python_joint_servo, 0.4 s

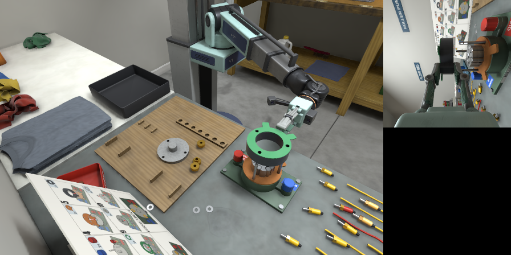R joints 26 83 89 89 -95 -65 8, 621 -503 144, 0 -100 2, 0 -2 -100, 30. Torso joints 546. Camera 762 -977 581, -53 51 -68, 73 68 -6
arm.servo_j([0.449, 1.451, 0.089, 0.089, -1.650, -1.127, 0.141])
arm.gripper.move(0.030)
torso.move(0.546)

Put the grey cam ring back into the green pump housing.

arm.servo_j([0.451, 1.429, 0.090, 0.090, -1.695, -1.133, 0.180])
arm.gripper.move(0.018)
